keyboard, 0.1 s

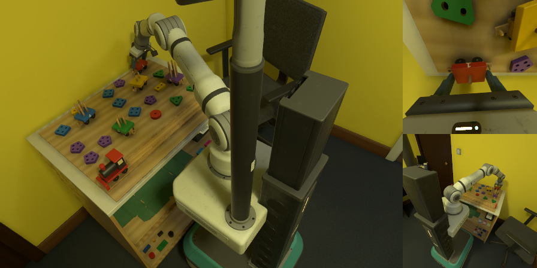R -398 801 1247, -36 90 22, -53 0 -85, 73. Base. Camera 1620, -6 74 67, 100 9 0

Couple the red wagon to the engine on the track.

> s1 x10
